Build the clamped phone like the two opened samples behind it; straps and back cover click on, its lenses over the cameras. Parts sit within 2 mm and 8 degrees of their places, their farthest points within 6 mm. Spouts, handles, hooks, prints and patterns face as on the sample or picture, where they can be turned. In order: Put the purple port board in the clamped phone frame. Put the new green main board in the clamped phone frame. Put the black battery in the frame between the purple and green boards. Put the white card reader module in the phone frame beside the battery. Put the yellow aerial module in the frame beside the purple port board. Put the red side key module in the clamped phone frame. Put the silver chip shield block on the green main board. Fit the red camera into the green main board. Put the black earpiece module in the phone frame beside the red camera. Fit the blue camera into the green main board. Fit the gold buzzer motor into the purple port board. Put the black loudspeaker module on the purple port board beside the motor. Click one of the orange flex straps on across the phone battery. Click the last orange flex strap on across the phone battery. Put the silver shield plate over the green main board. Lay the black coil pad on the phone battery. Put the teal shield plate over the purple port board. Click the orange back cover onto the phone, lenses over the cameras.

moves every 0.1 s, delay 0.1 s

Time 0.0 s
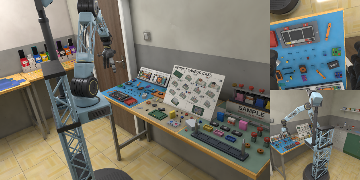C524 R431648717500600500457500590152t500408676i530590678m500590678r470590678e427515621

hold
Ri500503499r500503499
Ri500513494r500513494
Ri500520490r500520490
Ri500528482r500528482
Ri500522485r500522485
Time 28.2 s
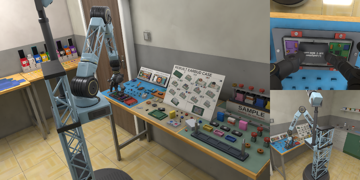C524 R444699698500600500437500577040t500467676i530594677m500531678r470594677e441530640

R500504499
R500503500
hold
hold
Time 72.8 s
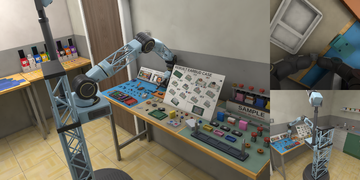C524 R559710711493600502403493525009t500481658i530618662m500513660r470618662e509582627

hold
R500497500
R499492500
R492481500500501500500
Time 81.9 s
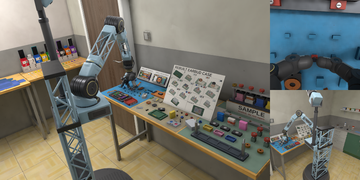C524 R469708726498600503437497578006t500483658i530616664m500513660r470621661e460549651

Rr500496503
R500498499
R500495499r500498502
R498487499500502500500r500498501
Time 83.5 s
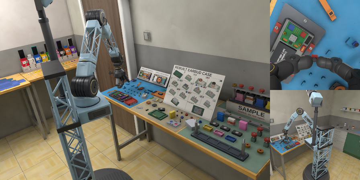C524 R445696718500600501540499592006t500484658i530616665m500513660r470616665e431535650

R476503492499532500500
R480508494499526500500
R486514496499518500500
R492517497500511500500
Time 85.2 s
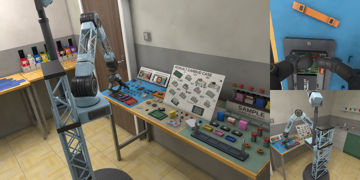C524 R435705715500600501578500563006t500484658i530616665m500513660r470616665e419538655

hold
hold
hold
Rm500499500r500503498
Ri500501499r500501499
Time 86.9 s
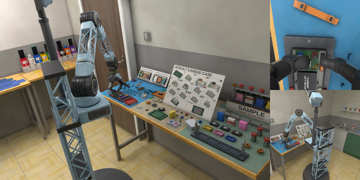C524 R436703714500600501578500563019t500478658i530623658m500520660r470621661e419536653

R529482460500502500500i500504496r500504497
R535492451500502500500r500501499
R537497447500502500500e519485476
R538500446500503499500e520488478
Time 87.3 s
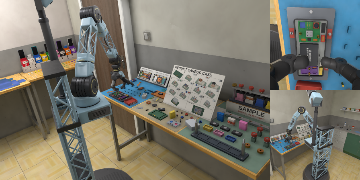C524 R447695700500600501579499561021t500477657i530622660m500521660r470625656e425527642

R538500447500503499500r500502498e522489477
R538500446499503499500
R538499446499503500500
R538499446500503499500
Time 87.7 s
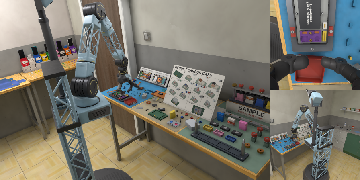C524 R462695678501600502582498558021t500476658i530622660m500521660r470623659e434523633

R539500447500503499500
R538501446
R538500447499503500500
R537500447500503499500
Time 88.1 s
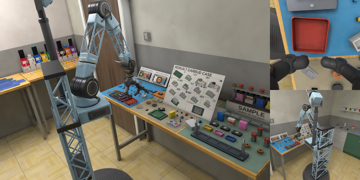C524 R478695657501600502584498555021t500476658i530622660m500521660r470623659e445520622

R537500448500503499500
R535506450500502499500
R533512454499502499500
R526520464499502499500
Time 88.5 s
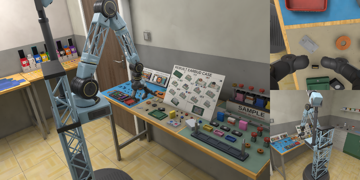C524 R493696636502600502586497552021t500476658i530622660m500521660r470623659e456519610

R517523476
R509519488
R504512496
R500505500
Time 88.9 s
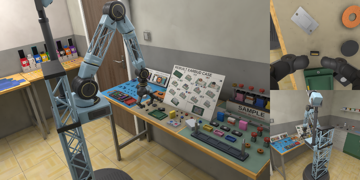C524 R501704625503600502586497550021t500476658i530622660m500521660r470623659e468524607

hold
hold
hold
R500504499
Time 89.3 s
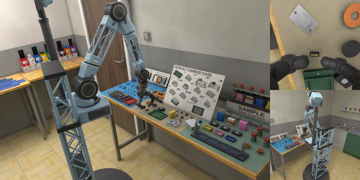C524 R501705625503600502586497550021t500476658i530622660m500521660r470623659e469525608

R500507499
R500510499
R500509500
R500507500
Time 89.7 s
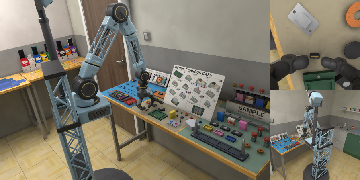C524 R501708625503600501586497550021t500476658i530622660m500521660r470623659e471527609

R500505500
hold
R500502500
hold
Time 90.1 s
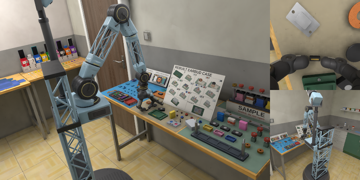C524 R501710625503600502586497550021t500476658i530622660m500521660r470623659e473529610

Rt500503500i500503497m500496500r500502498
Rt500505500m500495500
Rm500495500
Rt500504501m500495500
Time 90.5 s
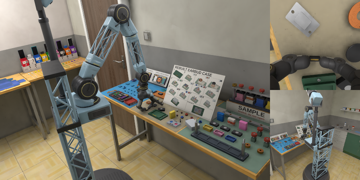C524 R501710625503600502586497550015t500479658i530621660m500518660r470622659e474529610

Rt500499500m500499499
Rt500499499i500502498m500497498r500500499
Ri500500499r500499501
Rt500502499i500499500m500497499r500499501
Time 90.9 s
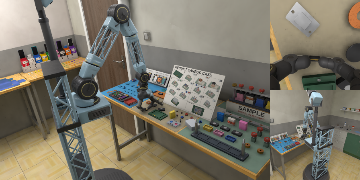C524 R501710625503600502586497550015t500479658i530620661m500517660r470621661e474529610

hold
Rr500500499
Rr500499500
R500499500i500505496
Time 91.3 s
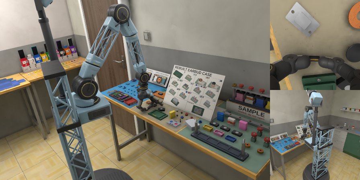C524 R501710625503600502586497550014t500479658i530614666m500517660r470619662e474529610

R500496500r500497503
R499492501
R495482506500497500500
R491472514500493500500r500501499
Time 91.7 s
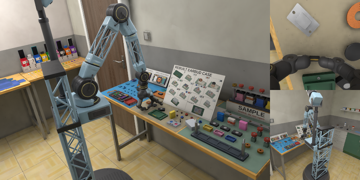C524 R501708625503600502586497550014t500479658i530617664m500517660r470617663e472528610

R482467528499485500500
R474471540499478501500
R468481550499473501500
R465491553499472501500
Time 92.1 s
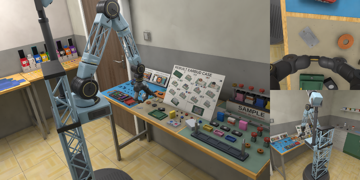C524 R493696638502600501572497569014t500479658i530617664m500517660r470616664e459520610

R464498554499471501500
R463500555499471502500
R464500555500470502500
R464500555500470501500
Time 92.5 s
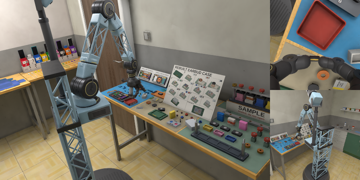C524 R478695659501600500539500592014t500479658i530617664m500517660r470616665e450520618

R464500555500471501500
R464500556500471501500
R465500555500471500500
R464500554499470500500e488512527
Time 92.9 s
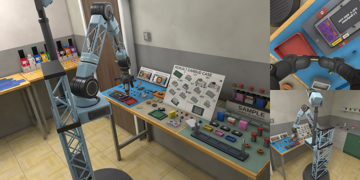C524 R463695681500600499499501600014t500479658i530617664m500517660r470616665e446524628

R463500555499471500500e489514527
R464501555500471500500e492515527
R466503552500472500500e494517527
R468507548500474500500e495520528
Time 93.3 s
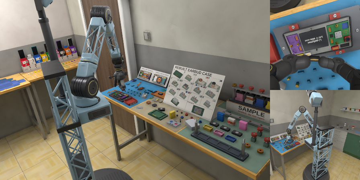C524 R448695703501600498459503591014t500479658i530617664m500517660r470616665e442529639

R476515536500481500500e497521526
R485520524500488500500
R493517511501494500500
R497510504
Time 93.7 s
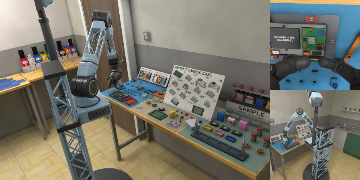C524 R439701716502600497438504578014t500479658i530617664m500517660r470616665e440538650

R500504500
hold
hold
hold
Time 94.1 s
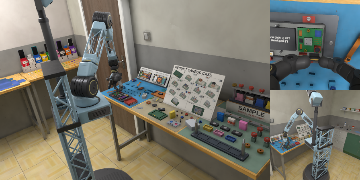C524 R439703717502600498437503578014t500479658i530617664m500517660r470616665e440539652

hold
hold
R499502499499500501500
R499504499498500501500
R500505499498500501500
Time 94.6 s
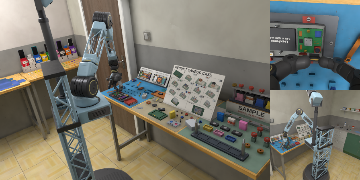C524 R439703717501600497437503578014t500479658i530617664m500517660r470616665e441540652

R500505500
R500504500
R501503501
R501502501
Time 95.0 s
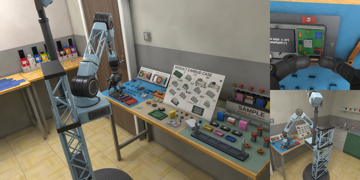C524 R439705717501600496437504578014t500479658i530617664m500517660r470616665e442541653

hold
R500501499
hold
hold
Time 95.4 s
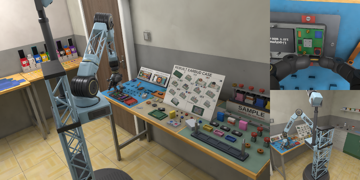C524 R439706717501600496437504578014t500479658i530617664m500517660r470616665e442542654

hold
Rt500501499i500501499m500499499r500502498
Rt500501500i500501500m500499500r500501500
Rt500499500m500501500
Ri500501499r500501499
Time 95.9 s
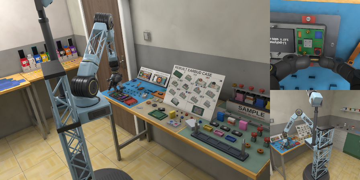C524 R439706717501600496437504578014t500479658i530616664m500517661r470615666e442542654

Rt500498500m500502500
Rt500498500m500502500r500498502
Rt500497500m500502500
Rt500497500i500498501r500499501
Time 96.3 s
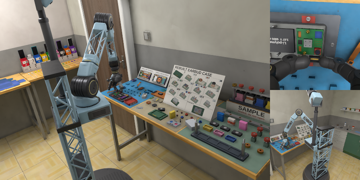C524 R439706717501600496437504578017t500478658i530617663m500518660r470616665e442542654

R500498500r500501499
R500495500t500499500i500501500
R502490504500501500500t500501500i500504497m500501500r500504497
R505484510501502500500t500502500i500505496r500506495
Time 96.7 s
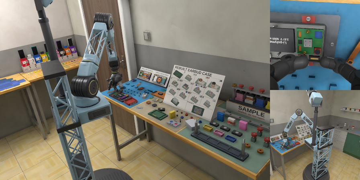C524 R439705717501600496437504578020t500476658i530616664m500519660r470614666e442541653

R511482523501505501500t500504500i500507494m500498500r500511490
R517487537502508501500t500502500i500505496m500497499r500508493
R523495549502510500500i500501500r500505495
R524500552502510500500t500502500i500502498r500506494
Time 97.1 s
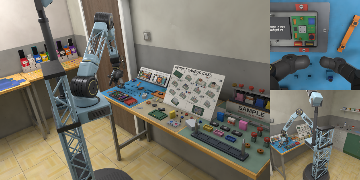C524 R443699725500600497442502581017t500478658i530623659m500518660r470618663e443542653

R521503546502509500500t500501499i500500499m500498499r500505496
R516508533502507500500i500500499r500504497
R509511519502504500500t500502500i500504497m500500501r500506495
R503510508t500501500i500504497m500499500r500503497
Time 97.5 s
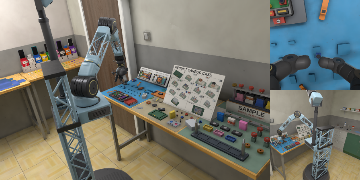C524 R451700743499600499453501588014t500479657i530619662m500516659r470621661e446552660

R501506501501501499500t500500501i500506495m500501501r500503497
Rt500501500i500504496
Rr500504496
hold
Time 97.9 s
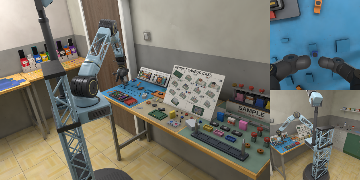C524 R452703746500600500455500589013t500480658i530624658m500517660r470622660e447554662

Ri500504497
R499500500i500503497
R499503500500499500500i500504497r500503497
R500507500500498500500i500501499
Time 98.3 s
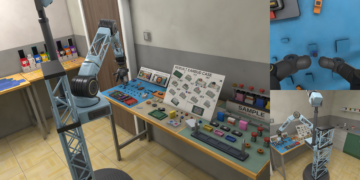C524 R452703746500600500454500589013t500481658i530624658m500517660r470622660e446554662

R500509499500498500500
R500509499
R500507500i500502498
R500505500r500503497
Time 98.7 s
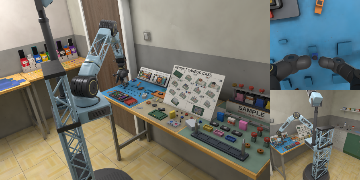C524 R451706745500600500453500588013t500481658i530622659m500517660r470621660e447556663

R500503500
R500502499
Rr500503497
Rt500503500i500502498m500497500r500505496
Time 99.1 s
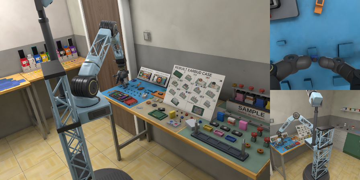C524 R451708746500600500453500588013t500481658i530623659m500517660r470620661e447557664

Rt500505500m500495500
Rm500495500
Rt500504500m500495500
Rt500499500m500499499
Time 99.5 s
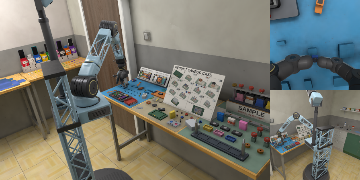C524 R452708745500600500453500588006t500484658i530622660m500513660r470622659e447557664

Rt500500499i500501499m500498498r500500499
R500500500i500499500r500499501
Rt500502499i500499501m500497499r500498501
hold
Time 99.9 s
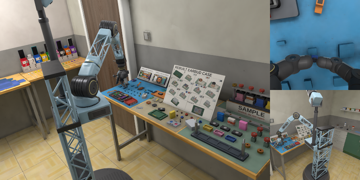C524 R452708745500600500453500588006t500484658i530620661m500513660r470620661e447557664

Rm500498500r500499500
Ri500501499r500496503
hold
R500497500
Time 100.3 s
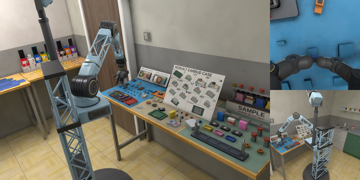C524 R451708746500600500453500588006t500484658i530620661m500513660r470619661e447557664

R500492499i500499501
R498481496500504500500
R494473491501510500500
R489472483501519500500i500500499
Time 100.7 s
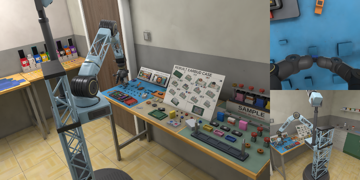C524 R451705745500600500454500589006t500484658i530619662m500513661r470616664e446555663

R484478475501526501500
R481487470502532501500
R480494468502535500500
R478499467502536500500
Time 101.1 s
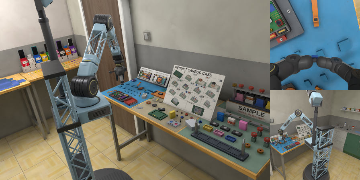C524 R446696736500600503486497599006t500484658i530615665m500513661r470616664e439543655

R478500467502536500500
R479500467501536499500
R479499467501536499500
R479501469501534499500
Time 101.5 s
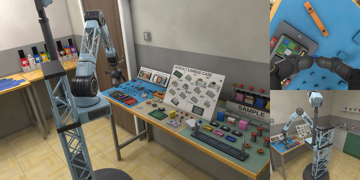C524 R438696723502600506536494593006t500484658i530614666m500513661r470616664e426534651

R481504471501532499500
R485510477501525498500
R490516484500517499500
R495516492500509499500
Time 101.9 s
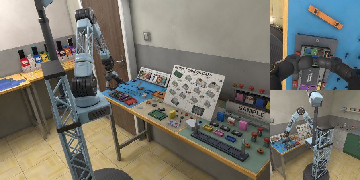C524 R430697712506600506572492569006t500484658i530614666m500513661r470616664e412531648

R499512497
hold
hold
R501500500
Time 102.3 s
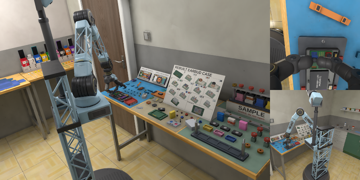C524 R429703709507600506577491563006t500484658i530614666m500513661r470616664e409533651

hold
hold
R499502501500500501500
R498504501500501501500
R499505501501501501500
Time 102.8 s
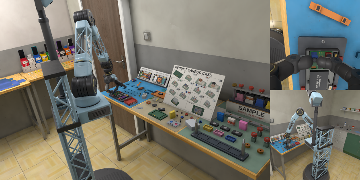C524 R429703710507600506577491563006t500484658i530614666m500513661r470616664e409533651

R499505501
R500504499
R501503499
R501502499
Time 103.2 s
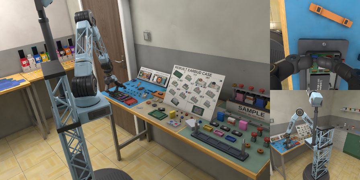C524 R428705710506600506578491562006t500484658i530614666m500513661r470616664e410534652

hold
hold
R500500500
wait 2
Rt500501499i500503498m500499499
Rt500501500i500501500m500499500
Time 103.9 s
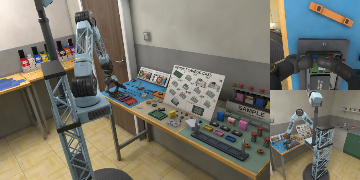C524 R429706710506600506578491562006t500484658i530614666m500513661r470616664e411535653

Rt500499500m500501500
hold
Rt500498500i500498501m500502500
Rt500498500i500503498m500503500r500503498
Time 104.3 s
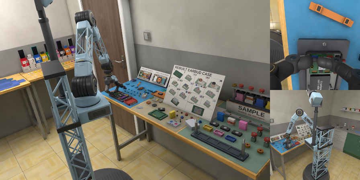C524 R429706710506600506578491562007t500483658i530614666m500514661r470616664e411535653

Ri500507494r500506495
Ri500509493r500507495
R501498500i500506494r500506495
R501494500i500505496
R506487499i500505496
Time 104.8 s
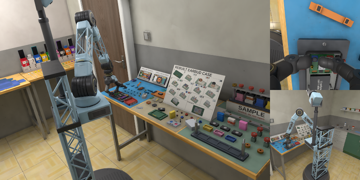C524 R429705710506600506578491562011t500482658i530620662m500516661r470623659e411535653

R513479497500499500500r500501499
R529479494499498501500
R545485492499497501500i500502498
R559493490498497501500
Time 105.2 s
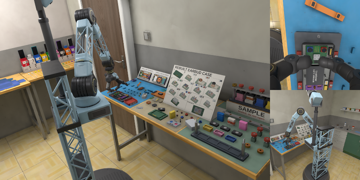C524 R434699709506600507577491563011t500482658i530624658m500516661r470624657e414530648

R564497490498496501500
R567499489499496501500
R567500488499496501500
R566501489499496501500
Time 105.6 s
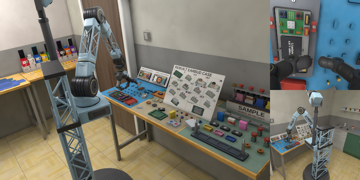C524 R459697705504600504574494567011t500482658i530625657m500516661r470624657e431531644

R563502489498496501500
R554507491499497501500
R539514493500498500500
R522517496500498500500
